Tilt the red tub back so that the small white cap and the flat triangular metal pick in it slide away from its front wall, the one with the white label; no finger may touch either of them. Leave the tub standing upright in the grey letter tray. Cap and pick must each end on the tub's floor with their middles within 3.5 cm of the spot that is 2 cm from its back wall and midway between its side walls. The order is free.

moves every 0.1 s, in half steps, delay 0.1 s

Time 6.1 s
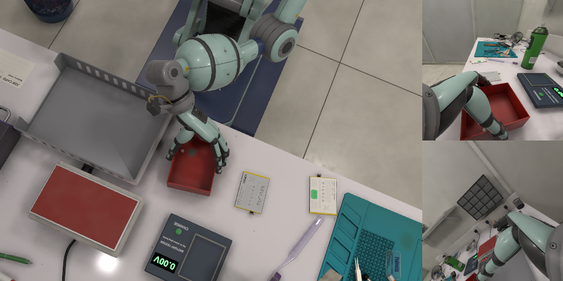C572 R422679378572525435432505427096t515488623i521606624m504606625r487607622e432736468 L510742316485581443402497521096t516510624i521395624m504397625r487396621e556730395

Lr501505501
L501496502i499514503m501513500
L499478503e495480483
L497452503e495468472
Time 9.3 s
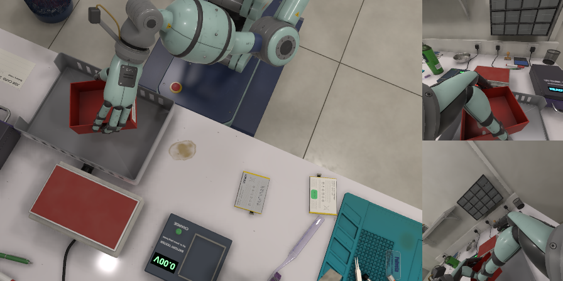C572 R422679378572525435432505427096t515488623i521606624m504606625r487607622e432736468 L459719339450587499489495599096t515511623i521398625m504400625r487399622e552715383

L499538498502498495500
L498520501502500488500e490478491
L495504504503500481500e483452479
L494496500504500479500e473438477
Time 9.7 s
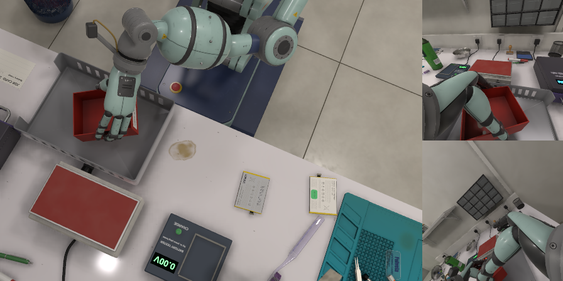C572 R422679378572525435432505427096t515488623i521606624m504606625r487607622e432736468 L458726338454589500488494599096t515511623i521398625m504400625r487399622e552715384

L494498500504500479500e471440482
L501496502501500493500e496464484
L508496503498500510500e522490484
L509496505497500514500i498509502m501511501r501502500
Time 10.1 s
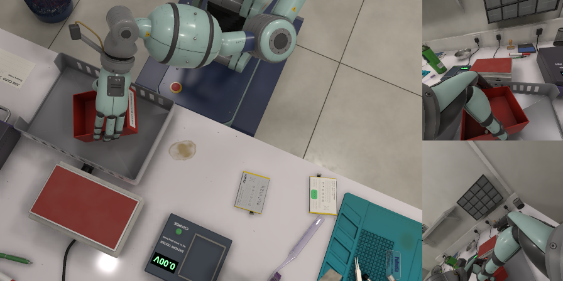C572 R422679378572525435432505427096t515488623i521606624m504606625r487607622e432736468 L457726338464593501487494599096t515511623i521398625m504400625r487399622e551705378

hold
L502498504
hold
hold
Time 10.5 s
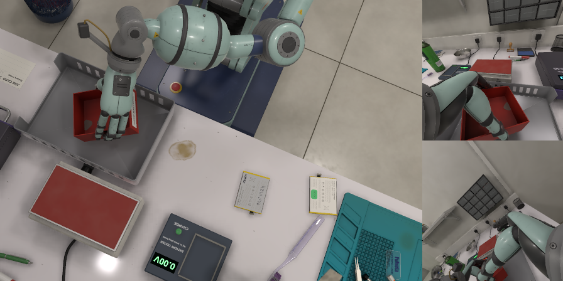C572 R422679378572525435432505427096t515488623i521606624m504606625r487607622e432736468 L458726338460591500487494599096t515511623i521398625m504400626r487399622e553706378

hold
L497498499507500486500
L493498494514500477500e451446501
L493494499512500482500e459450500
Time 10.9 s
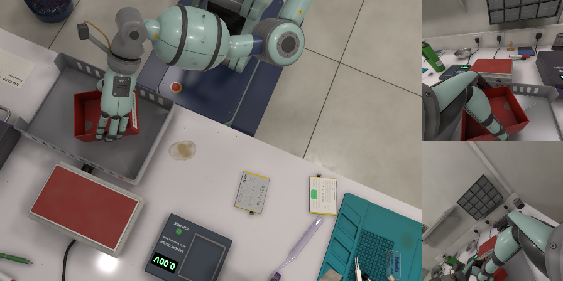C572 R423679378572525435432505427096t515488623i521606624m504606625r487607622e432736468 L458727338463593502487493599096t515511623i521398625m504400626r487399622e551705378

hold
hold
hold
hold
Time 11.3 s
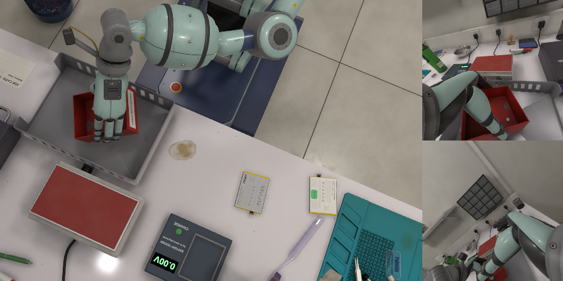C572 R422679378572525435432505427096t515488623i521606624m504606625r487607622e432736468 L457726337470595507486488598096t515511623i521398625m504400626r487399622e547699378

hold
hold
hold
hold
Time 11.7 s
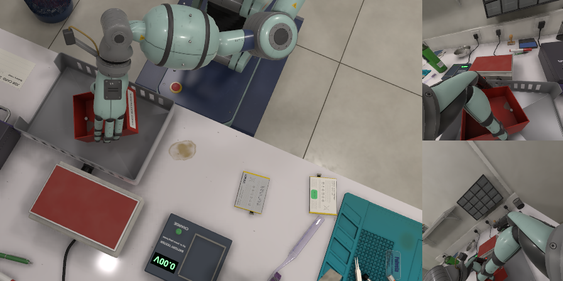C572 R422679378572525435432505427096t515488623i521606624m504606625r487607622e432736468 L457726337470595507486488598096t515511623i521398625m504400626r487399622e547699378

L502498506i499508502r500503500
hold
hold
hold
L506504504496500510500
